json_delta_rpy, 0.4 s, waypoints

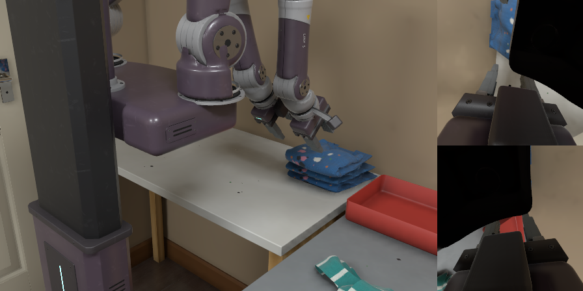R 409 -238 182, 66 0 -75, 75 0 66, 50. L 412 -118 184, 67 0 -75, -75 1 -67, 50. Base. Camera -576 -813 624, 67 63 -38, 69 -73 0

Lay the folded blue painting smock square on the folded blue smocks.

{"done": true}
